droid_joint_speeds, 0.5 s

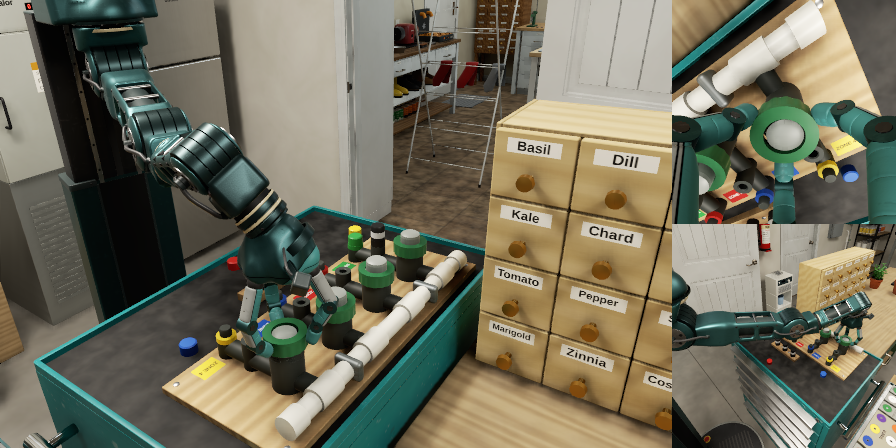R joints 9 74 32 31 -80 129, 726 -44 85, 1 0 -100, -72 -69 -1, 52, tips 0 -34 152, 30 17 152, -30 17 152. Torso joints 675. Base. Camera 1226 -330 504, -73 54 -42, 61 79 -4

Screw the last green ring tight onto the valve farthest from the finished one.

[-0.07, -0.21, 0.41, -0.42, 0.12, 0.78, 0.75, 0.000, 0.000, 0.000, 0.000, 0.000, 0.000, 0.000, 0.000, 0.000, 0.000, 0.000, 0.000, 0.000]
